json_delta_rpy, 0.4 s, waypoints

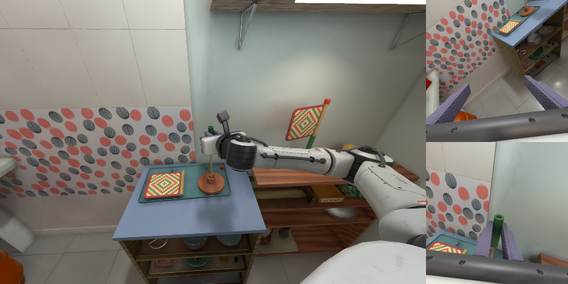R 585 -317 935, 91 -25 -32, -26 -96 1, 19. L 357 485 901, 62 -54 -57, -78 -54 -33, 128. Head -32 33. Camera 145 -48 1231, 71 -45 -54, -54 -84 0

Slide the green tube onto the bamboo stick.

{"right": {"position": {"x": -0.5, "y": 0.8, "z": -103.1}, "rotation": {"roll": 0.0, "pitch": 0.0, "yaw": 0.1}, "grip": 0.00}, "left": {"rotation": {"roll": 0.0, "pitch": 0.0, "yaw": 0.1}}}
